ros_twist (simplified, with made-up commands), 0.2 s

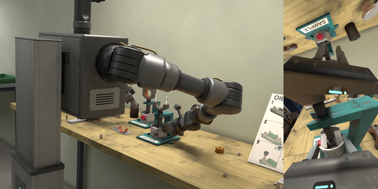R 500 29 905, -10 89 -45, 99 10 -1, 70. L 553 300 977, 72 8 -69, 30 86 41, 36. Base. Camera -503 -1024 1343, 63 76 -18, 77 -63 6

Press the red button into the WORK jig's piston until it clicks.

right_twist: {linear: {x: 0.000, y: -0.001, z: 0.004}, angular: {x: 0.01, y: 0.01, z: 0.04}}
right_gripper: {position: 0.084}
left_twist: {linear: {x: 0.000, y: 0.000, z: 0.000}, angular: {x: 0.00, y: 0.00, z: 0.00}}
left_gripper: {position: 0.036}
cmd_vel: {linear: {x: 0.000, y: 0.000}, angular: {z: 0.00}}
